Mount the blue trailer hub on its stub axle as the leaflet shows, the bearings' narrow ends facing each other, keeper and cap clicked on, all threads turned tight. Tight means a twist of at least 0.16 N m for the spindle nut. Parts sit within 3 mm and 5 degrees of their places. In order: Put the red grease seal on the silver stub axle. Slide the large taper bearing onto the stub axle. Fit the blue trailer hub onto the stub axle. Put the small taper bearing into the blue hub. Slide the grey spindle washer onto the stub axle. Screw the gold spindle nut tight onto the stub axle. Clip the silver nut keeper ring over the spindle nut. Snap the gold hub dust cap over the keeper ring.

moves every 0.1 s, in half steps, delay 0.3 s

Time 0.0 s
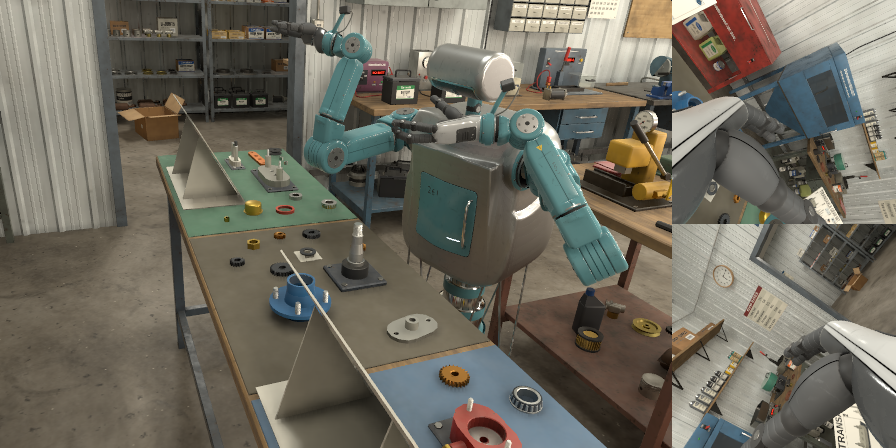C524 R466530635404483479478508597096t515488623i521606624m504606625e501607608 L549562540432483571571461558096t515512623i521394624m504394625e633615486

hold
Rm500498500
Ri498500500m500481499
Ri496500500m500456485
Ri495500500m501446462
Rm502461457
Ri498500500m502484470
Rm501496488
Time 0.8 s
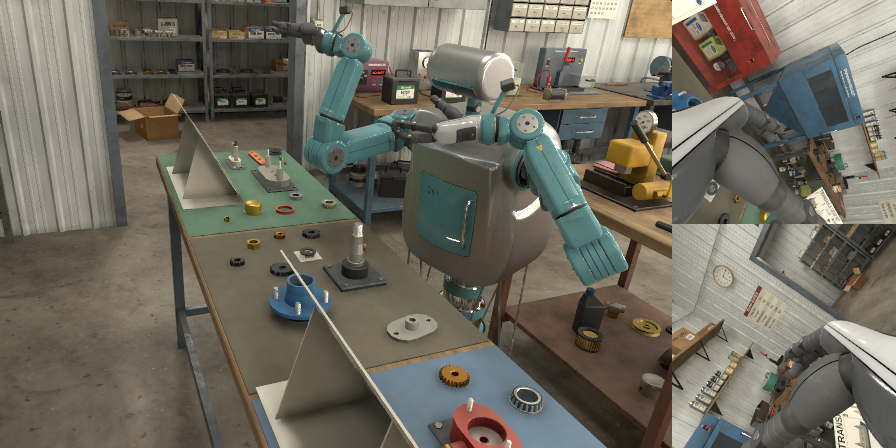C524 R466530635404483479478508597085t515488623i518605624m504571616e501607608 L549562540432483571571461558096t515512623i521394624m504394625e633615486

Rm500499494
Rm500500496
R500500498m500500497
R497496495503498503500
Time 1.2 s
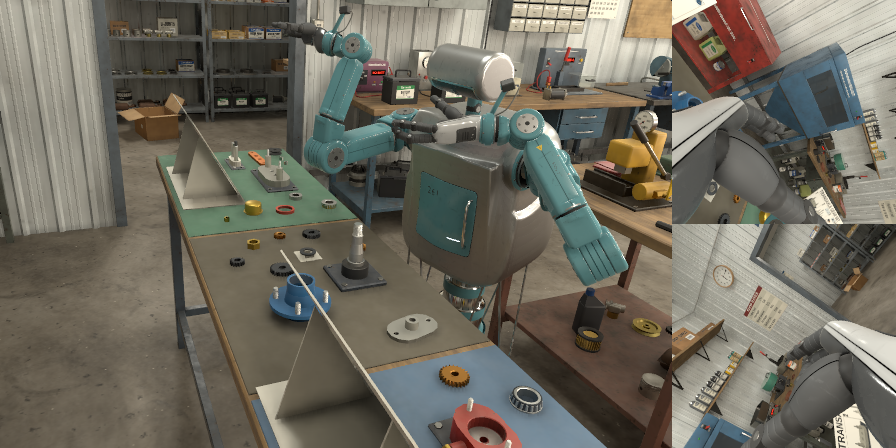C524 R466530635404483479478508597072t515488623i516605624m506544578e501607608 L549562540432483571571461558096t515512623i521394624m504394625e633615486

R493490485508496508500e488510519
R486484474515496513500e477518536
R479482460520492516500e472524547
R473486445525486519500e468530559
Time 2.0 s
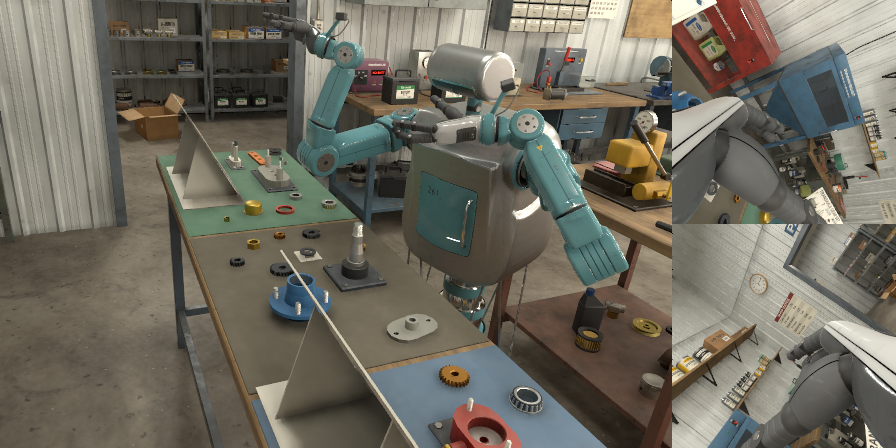C524 R461526624409475468470488595072t515488623i515606624m506544575e496612617 L549562540432483571571461558096t515512623i521394624m504394625e633615487

R437602393543462492500e480532619
R433638404543462480500e490526625
R433668423542462468500e498516628
R437692449537466457500e506506626
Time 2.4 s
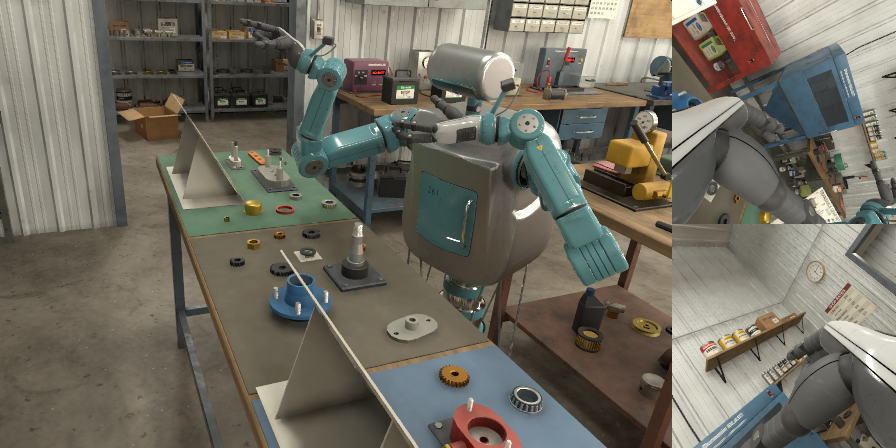C524 R451536602419483444453461579072t515488623i515606624m506544575e490619636 L549562540432483571571461558096t515512623i521394624m504394625e633614487

R444706478534474449500e511498621
R454708506528482444500e517488611
R466700532522490444500e521482602
R479680550516496445500e522476589
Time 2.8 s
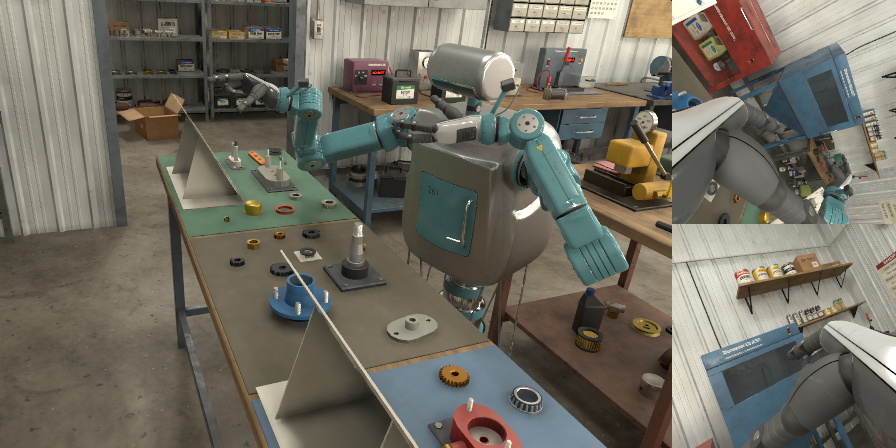C524 R438573587435519426427457553072t515488623i515606624m506544575e489624662 L549562540432483571571461558096t515512623i521394624m504394625e633615487

R487656560513502450500e521474573
R495626561511506457500e519476557
R500596553508506465500e516478544
R503566540505506476500e513484528
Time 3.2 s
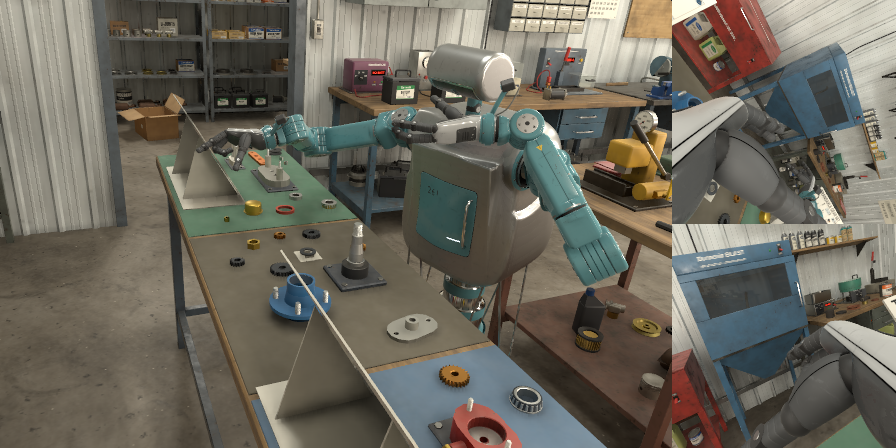C524 R432614594454551427412482543072t515488623i515606624m506544575e493621683 L549562540432483571571461558096t515512623i521394624m504394625e633615486

R501536524503504487500
R500514508
hold
hold
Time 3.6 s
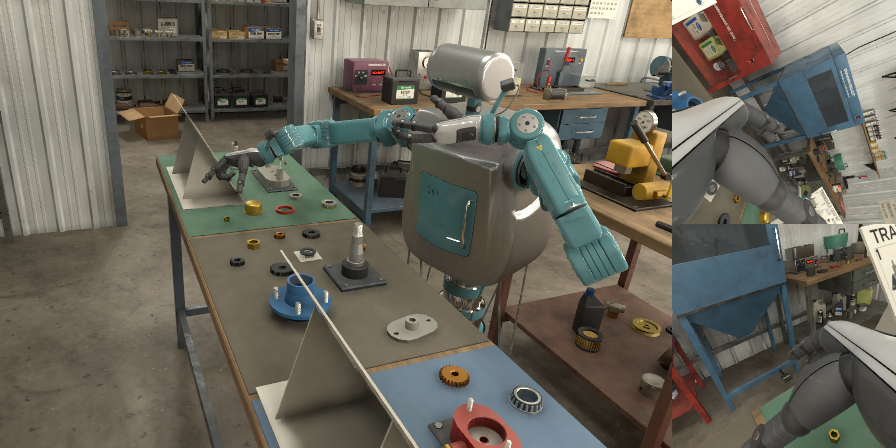C524 R432633605463563432412499547072t515488623i515606624m506544575e496616693 L549562540432483571571461558096t515512623i521394624m504394625e633615486

R500498500
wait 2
B500501499
B497506494
B492514486
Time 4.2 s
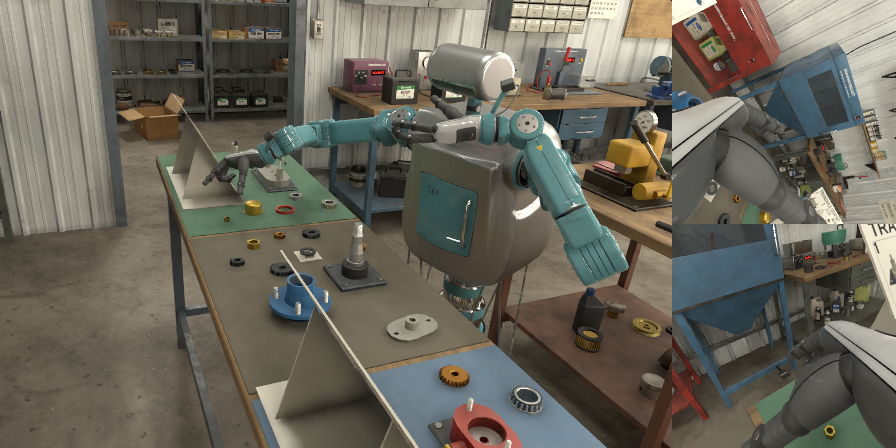C524 R432634605464564432412500547072t515488623i515606624m506544575e497616693 L549562540432483571571461558096t515512623i521394624m504394625e633615487

B486524476
B482534467
B478543459
B475549453
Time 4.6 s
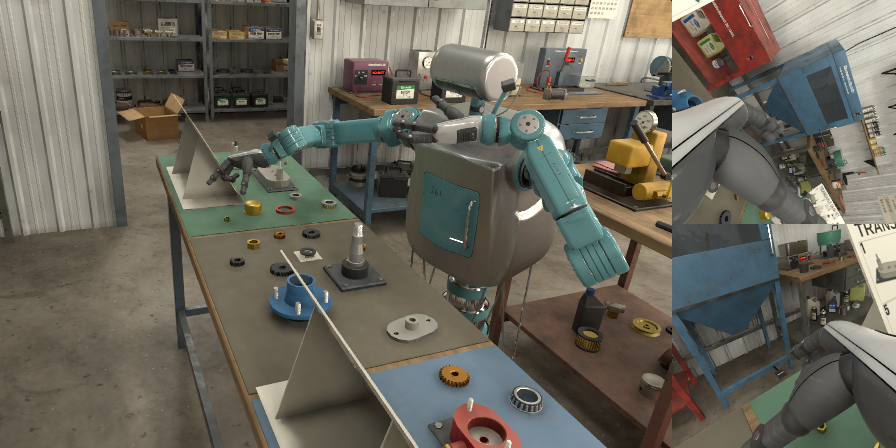C524 R436634609462564433413500550072t515488623i515606624m506544575e501616694 L550562540434483573573460556096t515512623i521394624m504394625e634615485

B473554448
B472557445
B471558444
B471558444
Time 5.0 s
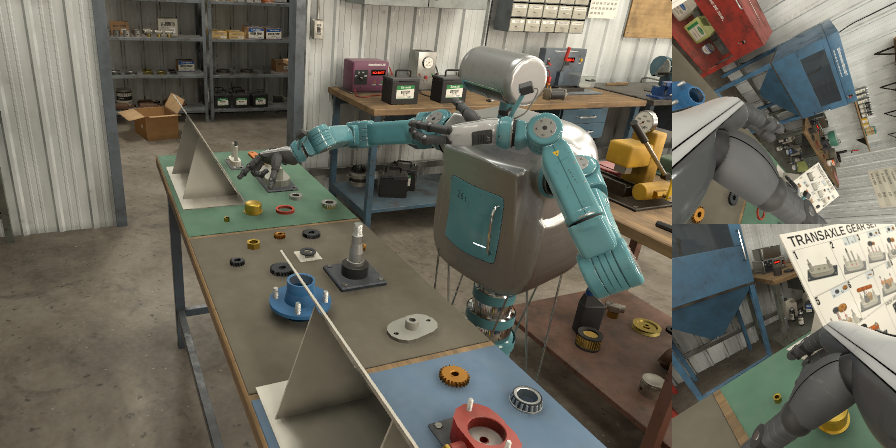C524 R456634622454564439420500560072t515488623i515606624m506544575e529616698 L560562539444483581579461546096t515512623i521394624m504394625e635615475

B472556446
B474552449
B477547454
B480540461
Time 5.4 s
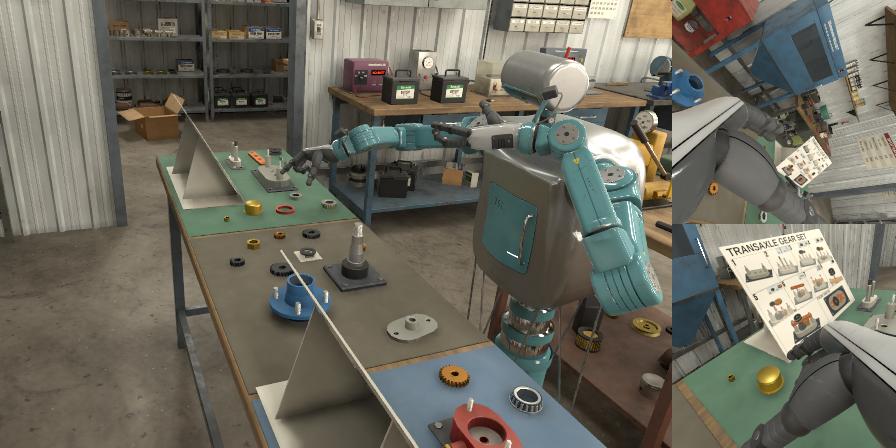C524 R484634635444564448432500573072t515488623i515606624m506544575e568616698 L573562536459483589586461532096t515512623i521394624m504394625e635615460

B483531469
B488522478
B493513487
hold
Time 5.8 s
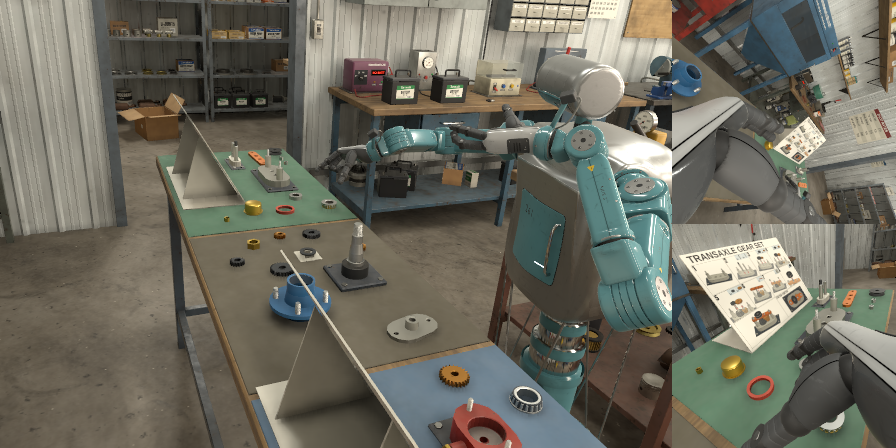C524 R507634642437564456442500582072t515488623i515606624m506544575e601616693 L582562532471483594590461520096t515512623i521394624m504394625e633615447

hold
hold
hold
hold
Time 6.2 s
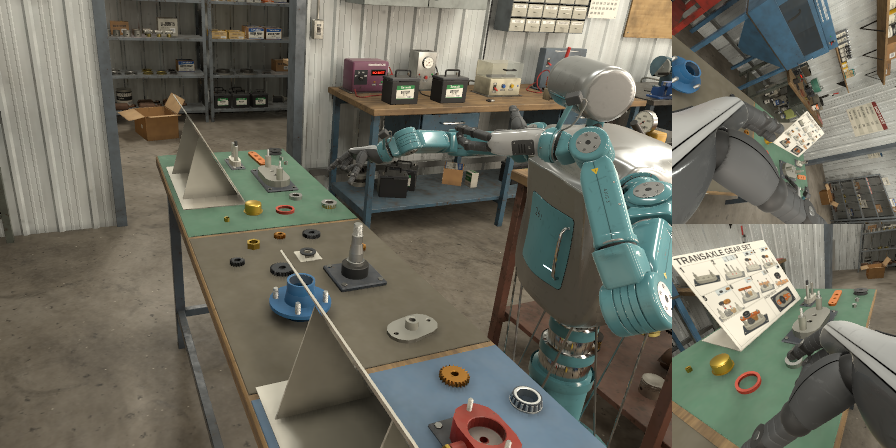C524 R512634643436564458445500584072t515488623i515606624m506544575e611616690 L583562531474483595590461517096t515512623i521394624m504394625e632615443

hold
hold
R493512514497504505500t500504501i500496501
R485524526496510509500t500510501i500491501
R479538542495516513500t500511501i500488501
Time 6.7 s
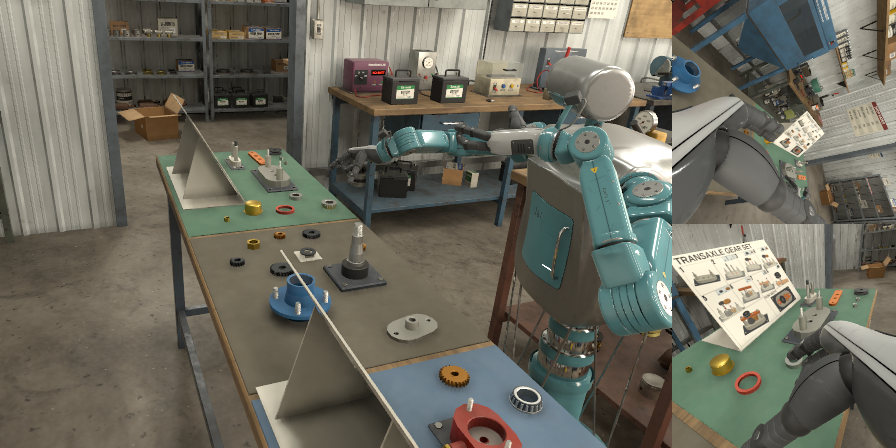C524 R512634644436564458445500583072t515488623i515606624m506544575e611616690 L583562531474483595590461517096t515512623i521394624m504394625e632615444

R474544549491520516500t500512500i500493500
R471548552492522518500t500505500i500494500
R470546550494520518500t500501500i500498500
R477538542495516515500t500506501i500491501m500500499
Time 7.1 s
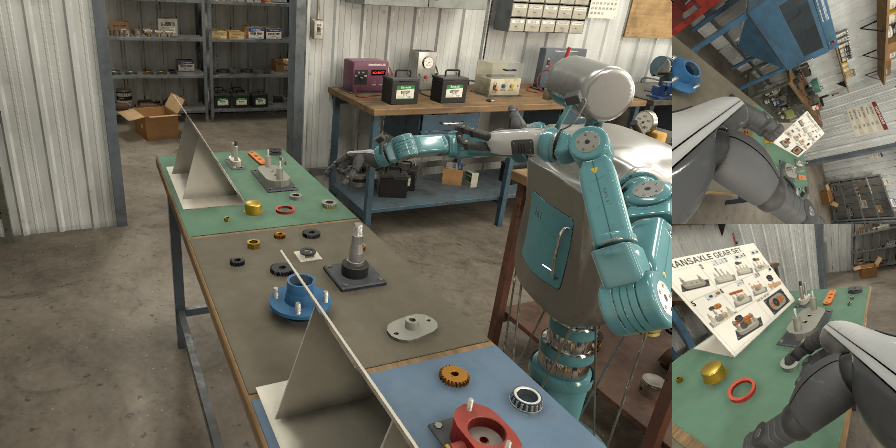C524 R509638649430559461450499587058t515497624i516596625m506544575e612618691 L583562531474483595590461517096t515512623i521394624m504394625e632615444

R484528530496512511500t500502500i500498500
R491514516497508507500
hold
Rm500500501
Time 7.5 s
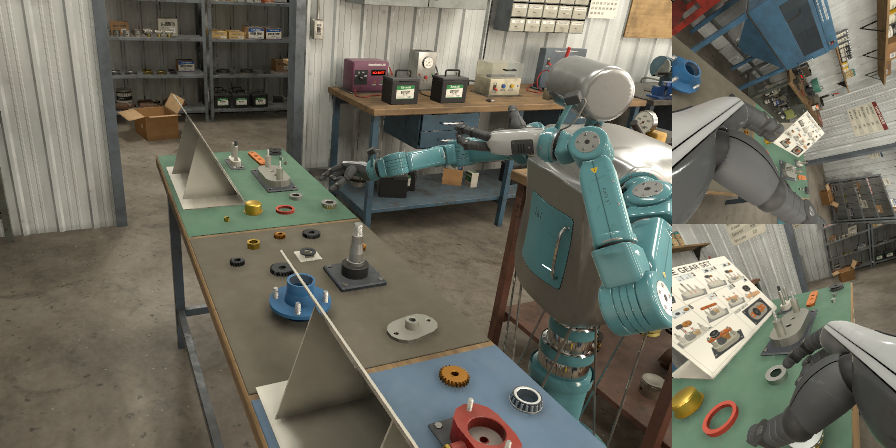C524 R503647659418548468463498593048t515503625i516589625m506544574e613624689 L583562531474483595590461518096t515512623i521394624m504394625e632615444

R500500500
hold
R490506494
R473516481
R454526468e460528458
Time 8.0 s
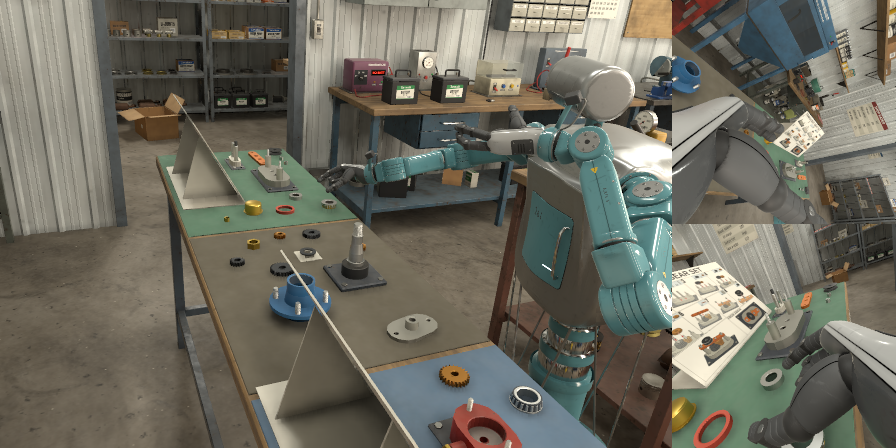C524 R502648661416545470466498594047t515504624i516589625m506544574e613626688 L583562531474483595590461518096t515512623i521394624m504394625e632615444

R442530460
R439532457
R441534458
R443532466
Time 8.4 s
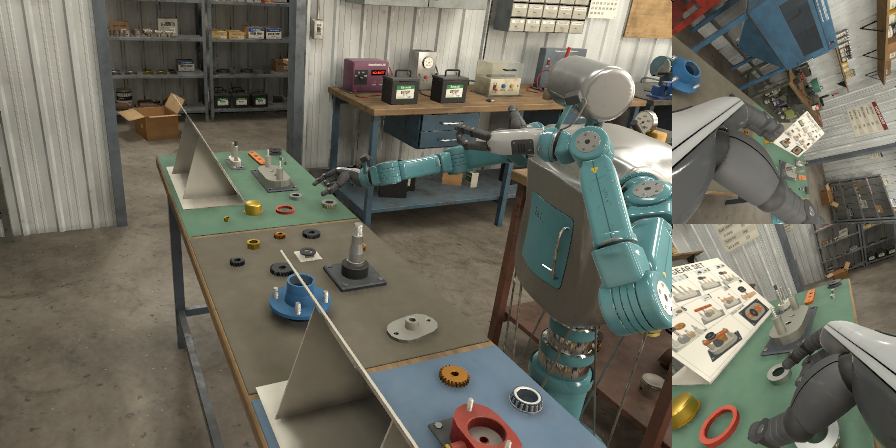C524 R497651658416546470466498594047t515504624i516589625m506544575e609630683 L583562531474483595590461518096t515512623i521394624m504394625e632614444

R447530473
R454526480
R462522484
R467518489
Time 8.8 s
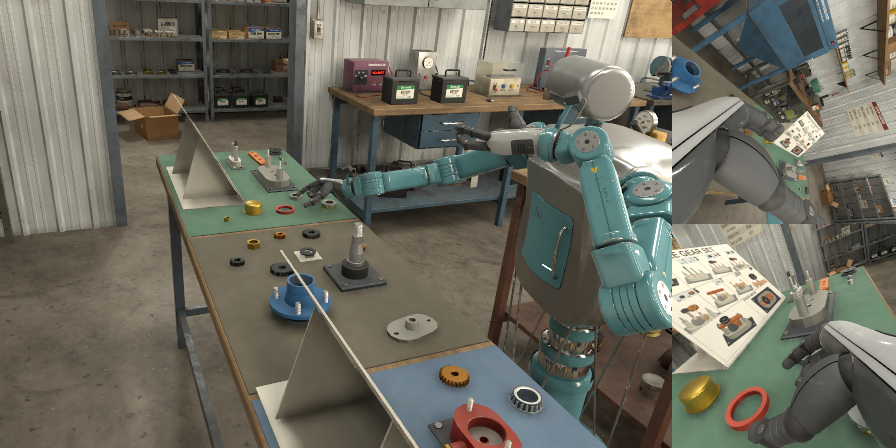C524 R484658650416546470466498594047t515504624i516589625m506544575e599636670 L583562531474483595590461518096t515512623i521394624m504394625e632614444

R475514491e479494472
R485510495e486494485
hold
R498504498t498501500
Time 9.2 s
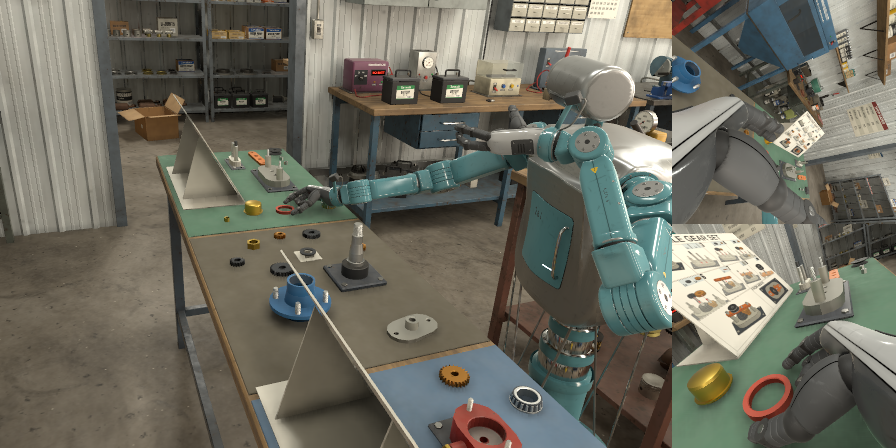C524 R475663646416546470466498594047t515504624i516589625m506544575e592637660 L583562531474483595590461518096t515512623i521394624m504394625e632614444

Rt497501500
Rt497505500i499494500
hold
Rt498505500i500494500
Rt498505500i500494500
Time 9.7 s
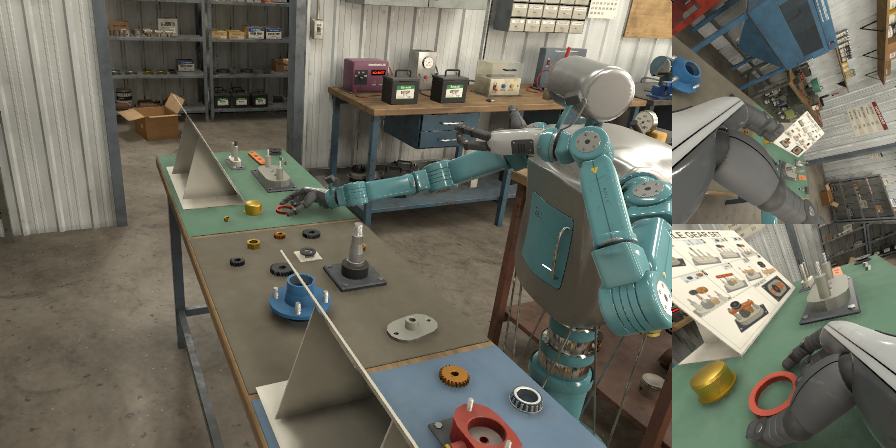C524 R473664645416545470466499594047t517504624i516589625m506544575e590636658 L583562531474483595590461518096t515512623i521394624m504394625e632615444

hold
Rt498504500i500495500
Rt498504500i500495500
Rt498504500i500495500
